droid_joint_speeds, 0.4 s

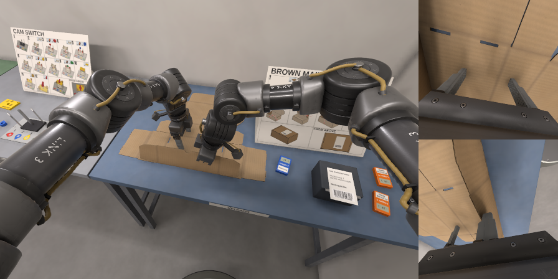R joints 87 4 -105 92 -60 -14 97, 524 34 901, 20 24 -95, -96 22 -15, 0. L joints 85 -3 -132 36 -53 34 42, 662 118 836, -2 -10 -99, 98 -18 0, 94. Torso joints 773. Base. Head 2 50. Camera 124 2 1465, 65 2 -76, 3 -100 0

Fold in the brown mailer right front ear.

[0.13, 0.16, 0.05, 0.75, -0.32, -0.03, 0.57, 0.64, -0.04, -0.03, -0.04, -0.07, 0.02, 0.04, 0.00, 0.15, 0.013, 0.000, 0.000, 0.000, 0.00, 0.00]
